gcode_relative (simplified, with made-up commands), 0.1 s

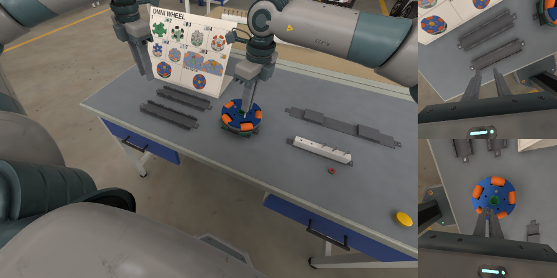R 563 117 135, 1 0 -100, 95 -30 1, 8. L 510 475 184, 0 0 -100, -30 -95 0, 35. Base. Camera 122 36 525, 54 27 -80, 45 -89 0

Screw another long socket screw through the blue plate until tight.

T1 G91 G1 X0.3 Y-0.4 Z-2.1 A0.0 B0.0 C0.0 S0.3
